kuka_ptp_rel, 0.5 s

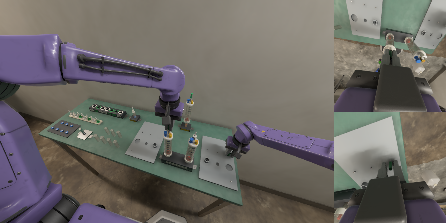R joints 113 44 45 98 85 70 -148, 514 -248 34, 0 0 -100, -13 -99 0, 21. L joints 158 19 42 109 -8 -81 69, 420 88 281, 1 0 -100, -4 -100 0, 9. Torso joints 781. Base. Camera 130 21 643, 71 19 -68, 25 -97 0

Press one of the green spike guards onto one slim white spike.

R: PTP_REL {A1 0.08, A2 -0.28, A3 -0.20, A4 0.15, A5 -0.43, A6 0.00, A7 0.54}
R: GRIP(0.0)
L: PTP_REL {A1 0.11, A2 0.14, A3 -0.09, A4 0.20, A5 -0.07, A6 0.08, A7 -0.04}
L: GRIP(18.9)
